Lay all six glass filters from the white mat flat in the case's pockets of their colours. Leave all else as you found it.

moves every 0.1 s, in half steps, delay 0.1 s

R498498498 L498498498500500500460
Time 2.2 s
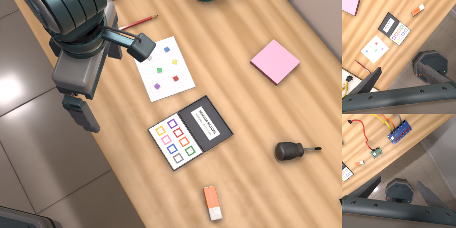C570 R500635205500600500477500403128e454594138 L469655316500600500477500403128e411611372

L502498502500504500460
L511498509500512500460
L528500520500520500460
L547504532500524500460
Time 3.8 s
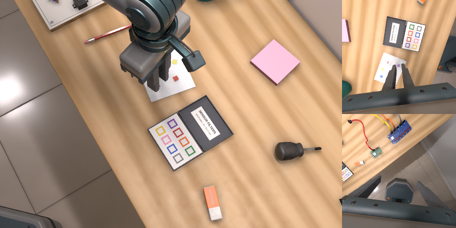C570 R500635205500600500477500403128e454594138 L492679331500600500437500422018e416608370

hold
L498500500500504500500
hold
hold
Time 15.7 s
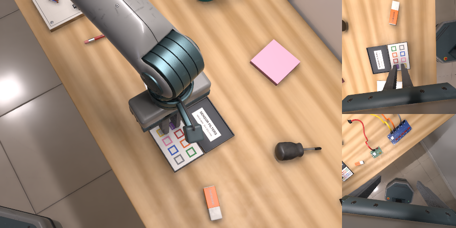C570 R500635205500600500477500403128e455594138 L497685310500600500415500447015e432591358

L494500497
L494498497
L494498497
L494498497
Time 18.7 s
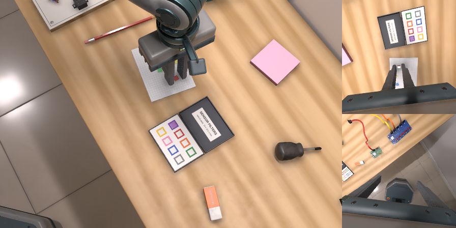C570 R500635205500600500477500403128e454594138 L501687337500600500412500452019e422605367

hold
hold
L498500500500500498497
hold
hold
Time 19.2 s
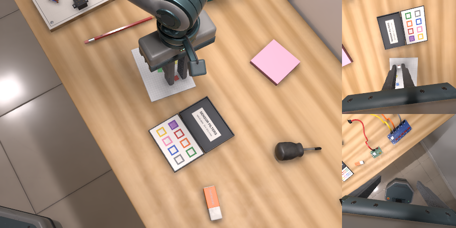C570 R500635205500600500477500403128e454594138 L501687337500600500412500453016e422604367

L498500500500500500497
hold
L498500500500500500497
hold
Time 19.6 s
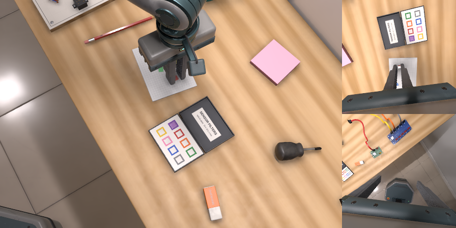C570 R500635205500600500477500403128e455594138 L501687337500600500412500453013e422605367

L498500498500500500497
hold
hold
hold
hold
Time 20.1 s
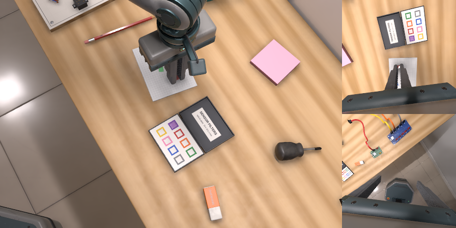C570 R500635205500600500477500403128e455594138 L501687337500600500412500453009e422604367

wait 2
L498490494500498500500
L497480486
L497468464500496500500
L497462440
L499466412500496500500
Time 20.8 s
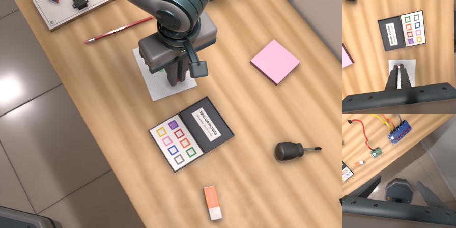C570 R500635205500600500477500403128e454594138 L501684334500600500412500452009e423603367

L499476394
L501488388500496500500
L499500394
L499510412498496500500
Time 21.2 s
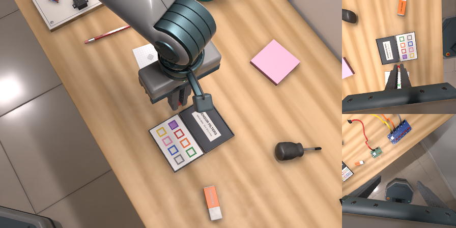C570 R500635205500600500477500403128e454594138 L502681318500600501413500450009e429593361

L498518432
L498520454498496500500
L498518472
L499514486
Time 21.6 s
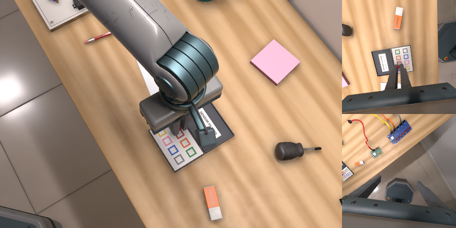C570 R500635205500600500477500403128e454594138 L502684308500600501414500448009e436588355

L498508494500498498500
hold
hold
hold
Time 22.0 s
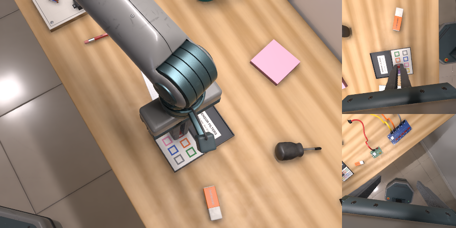C570 R500635205500600500477500403128e454594138 L502685307500600500415500447009e437588354

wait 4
L498498498500500500506
hold
hold
hold
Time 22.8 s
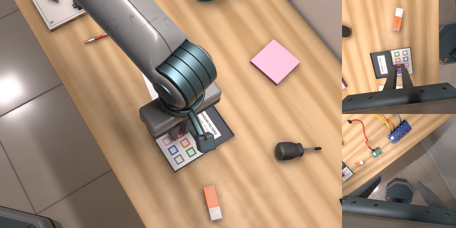C570 R500635205500600500477500403128e454594138 L502685307500600500415500447015e437588354

L498496500
L498494500
L504492502
L513494507
L517496507
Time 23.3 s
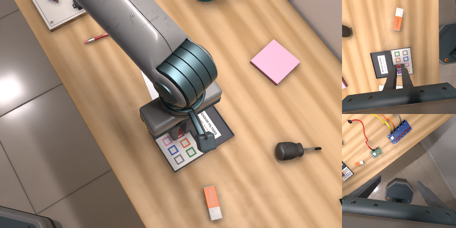C570 R500635205500600500477500403128e454594138 L502685307500600500415500447015e437588354

L512500505
L506502502
L502502498
L500500496
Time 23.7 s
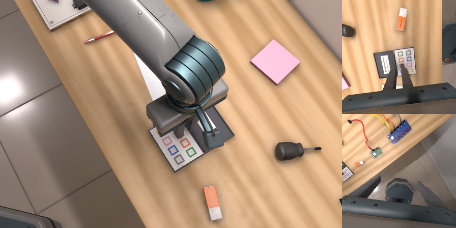C570 R500635205500600500477500403128e454594138 L505685308500600500415500447015e438588353

L502498494
hold
hold
hold
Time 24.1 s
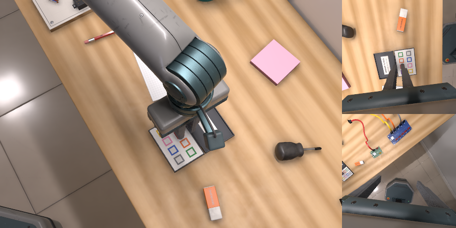C570 R500635205500600500477500403128e454594138 L505685307500600500415500447015e439588352

L498498498
hold
hold
L497486506500510500503
L491476517500520500500
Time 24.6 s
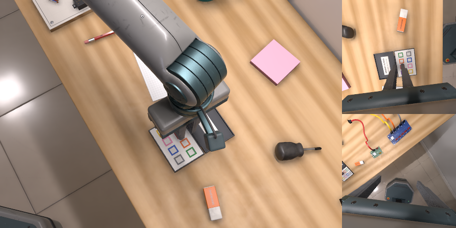C570 R500635205500600500477500403128e454594138 L505686307500600500415500448015e439588352

L483468541500526500500
L472468571500528500500
L462474601500530500500e427562566
L456484620500530500500e414588575
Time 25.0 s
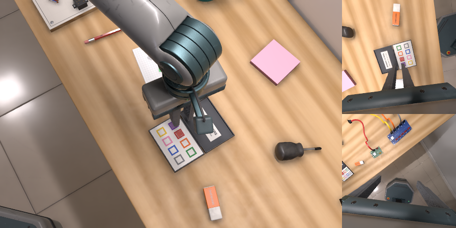C570 R500635205500600500477500403128e454594138 L503681315500600500408500460018e434590357

L456496622502532500500
L457504614502530500500
L463512591502530502500
L470516571502526502500
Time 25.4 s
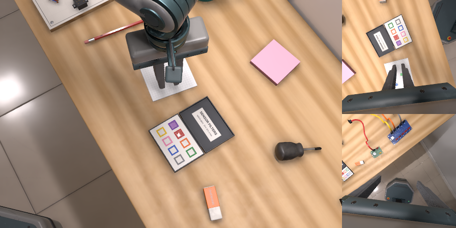C570 R500635205500600500477500403128e454594138 L496680334501600499403501476018e419606369

L480516548502520502500
L486514529502514500500
hold
L494504504502504500500
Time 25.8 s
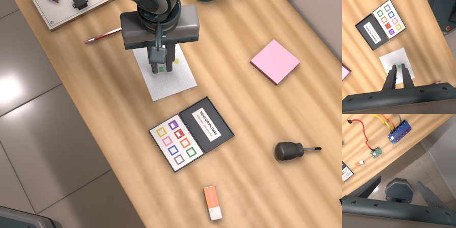C570 R500635205500600500477500403128e454594138 L493683341501600499401501487018e414620372

hold
hold
hold
L496508500
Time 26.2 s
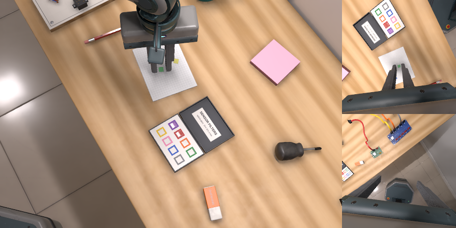C570 R500635205500600500477500403128e454594138 L493684342501600500401501488018e413621373

L494518502
L494520502
L496512502502500502500
L498504500
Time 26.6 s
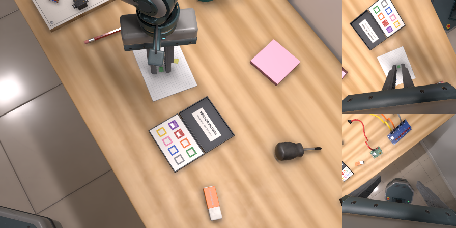C570 R500635205500600500477500403128e455594138 L493686342500600500401500488018e413622373

hold
hold
hold
hold
L498500498500500498497
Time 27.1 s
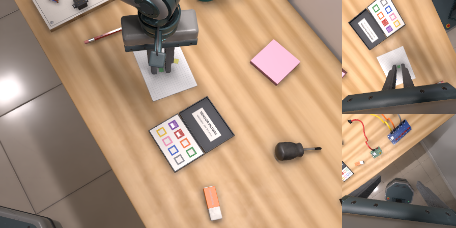C570 R500635205500600500477500403128e455594138 L493687342500600501401500488018e414620372

hold
hold
L496500500500500500497
hold
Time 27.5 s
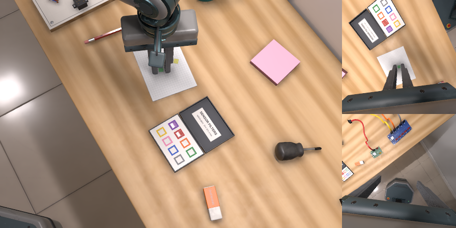C570 R500635205500600500477500403128e455594138 L493687342500600501401500488012e414621373

L496500500500500500497
hold
hold
L498500498
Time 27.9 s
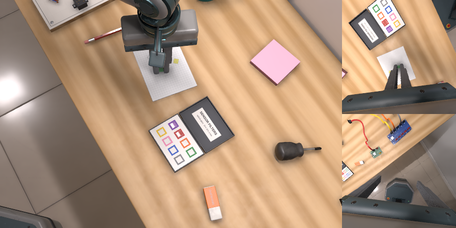C570 R500635205500600500477500403128e454594138 L493687342500600501401500488009e414621373

hold
hold
hold
L499490492500494500500
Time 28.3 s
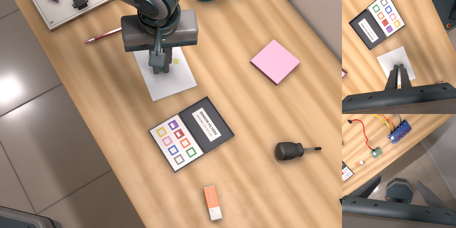C570 R500635205500600500477500403128e455594138 L493687342500600501401500488009e414620372

L503480482500486500500
L511470457500480500500
L519464432500478500500
L526468404500478500500
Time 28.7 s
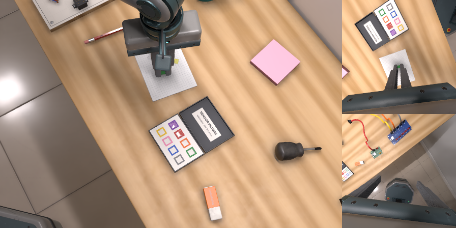C570 R500635205500600500477500403128e455594138 L494684339500600501402500481009e415615372

L535474383500478498500
L539484368498478498500e590398426
L541492362498478498500e596416420
L537502369498478498500
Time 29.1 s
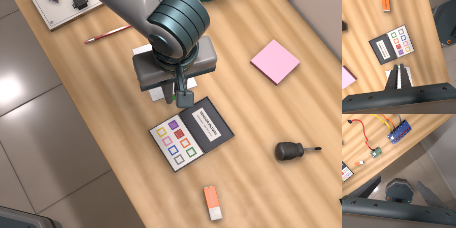C570 R500635205500600500477500403128e454594138 L500680321500600502405500469009e426596363

L534508379498478498500
L528514401496478498500
L522516422496478498500
L514518447498480498500
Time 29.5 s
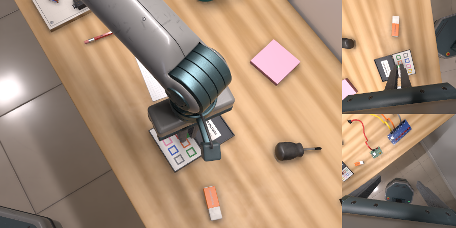C570 R500635205500600500477500403128e455594138 L506682303500600501409500458009e440585350

L507516467498482498500
L503512482498486500500
L499508492498490500500
L500502496
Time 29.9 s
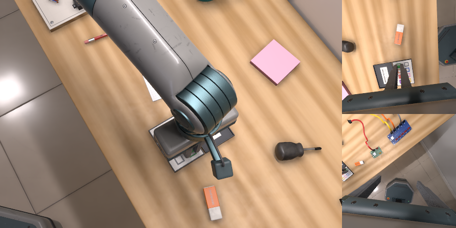C570 R500635205500600500477500403128e455594138 L508685297500600500414500449009e445584345

hold
hold
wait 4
L498498500500500500505
hold
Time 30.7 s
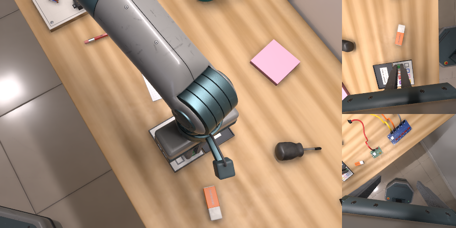C570 R500635205500600500477500403128e455594138 L508685297500600500415500448009e446584345

hold
hold
L498496498
L498494498
L504492502
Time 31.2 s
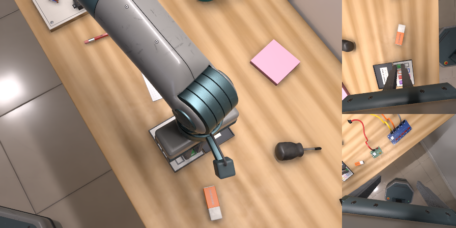C570 R500635205500600500477500403128e455594138 L508685297500600500415500448014e446584345

L513492507
L515496509
L510500505
L506502502
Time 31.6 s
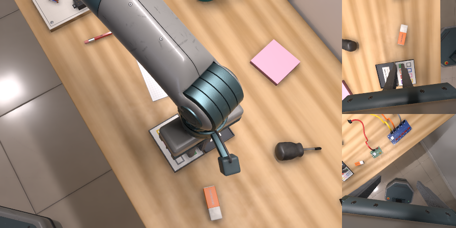C570 R500635205500600500477500403128e455594138 L510685298500600500415500448014e446584345

L502500498
L500500496
L500498494
hold
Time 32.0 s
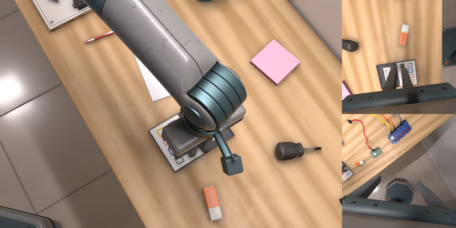C570 R500635205500600500477500403128e455594138 L511685298500600500415500448014e447584344

L500498496
hold
hold
L496488504500510498504
L495480514500522500500
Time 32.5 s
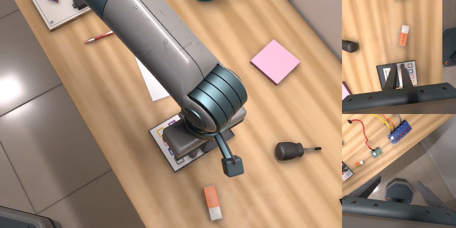C570 R500635205500600500477500403128e455594138 L511686298500600500415500448014e447584344

L491472537500532500500
L485472559502536500500
L481476584500536500500
L476480602500536500500
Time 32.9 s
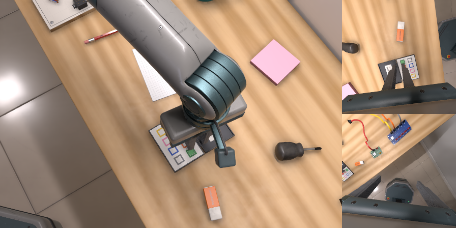C570 R500635205500600500477500403128e455594138 L510682303500600500408500460018e443586348

L475486614500536500500
L474492619502538500500
L474496619502538500500
L473500617502538500500
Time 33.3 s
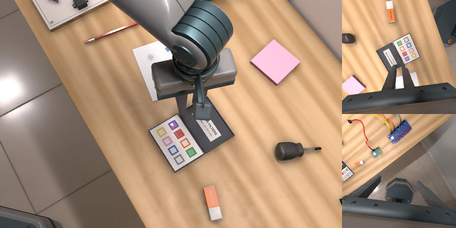C570 R500635205500600500477500403128e455594138 L507680320500600499402500480018e432593359

L475504610502536500500
L476508598502536500500
L480512580502534500500
L483512562502532502500
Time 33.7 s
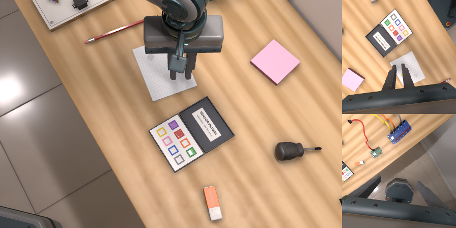C570 R500635205500600500477500403128e455594138 L503681338501600499400501501018e422604367

L489512543502526502500
L492510525502518500500
hold
hold
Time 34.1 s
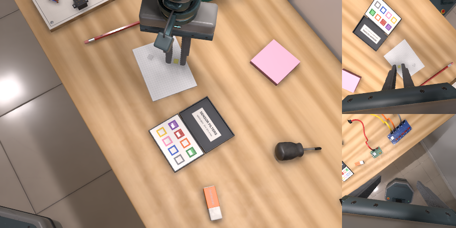C570 R500635205500600500477500403128e455594138 L501683346500600499401500516018e419609369

hold
hold
L498510500
L498518502
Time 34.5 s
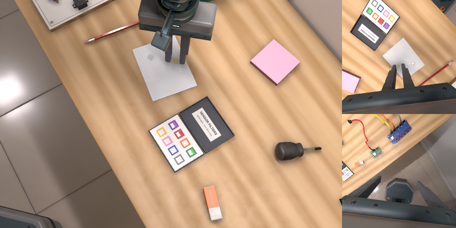C570 R500635205500600500477500403128e455594138 L501684347500600500402500518018e419610370

L498520502
L498512500
hold
hold
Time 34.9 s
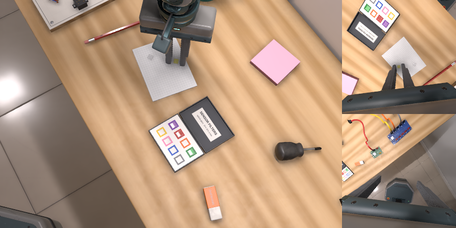C570 R500635205500600500477500403128e455594138 L501687347500600500402500518018e419611370

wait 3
L496500498500500500497
hold
hold
L498500498500500500497
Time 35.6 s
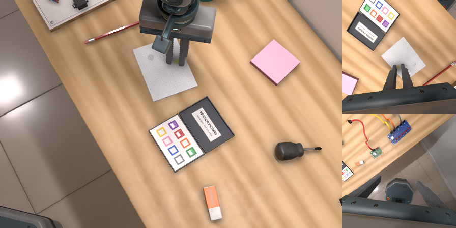C570 R500635205500600500477500403128e455594138 L501687347500600500402500518015e419610370

hold
L498500498500500500497
hold
hold
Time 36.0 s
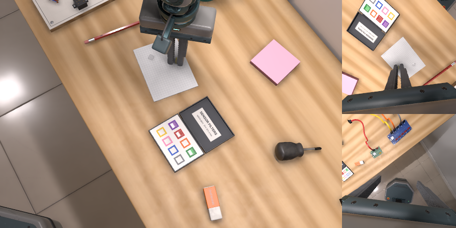C570 R500635205500600500477500403128e455594138 L501687347500600500402500518009e419610370

hold
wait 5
L498500500500500500509
hold
hold
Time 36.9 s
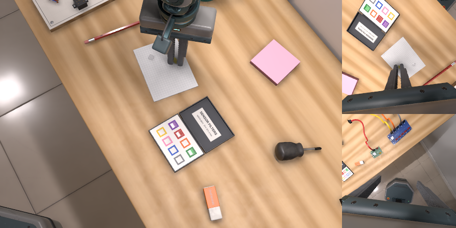C570 R500635205500600500477500403128e455594138 L501687347500600500402500518009e419610370

hold
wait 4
L496500498500500500497
hold
hold
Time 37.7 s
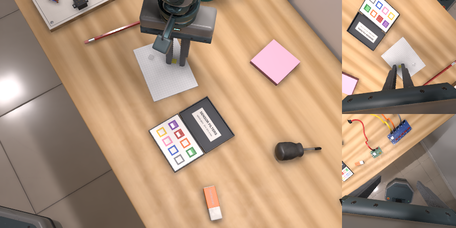C570 R500635205500600500477500403128e455594138 L501687347500600500402500518015e419610369

L496500500500500500497
hold
L496500500500500500497
hold
